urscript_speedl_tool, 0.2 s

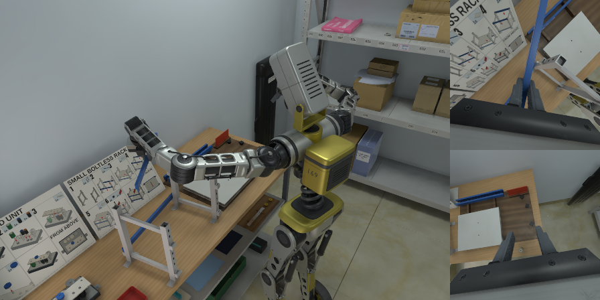R 247 764 1635, -47 84 29, 53 0 85, 44. L -357 802 1161, 1 94 34, 100 -1 -2, 12. Base. Camera 1943, -2 55 83, 100 3 0

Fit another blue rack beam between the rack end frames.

speedl(in_tool([0.000, 0.000, 0.000, 0.00, 0.00, 0.00]), a=5) # right
rq_move(153) # right
speedl(in_tool([-0.001, -0.001, 0.001, 0.00, 0.00, 0.00]), a=5) # left
rq_move(254) # left
set_base([0.000, 0.000, 0.53])
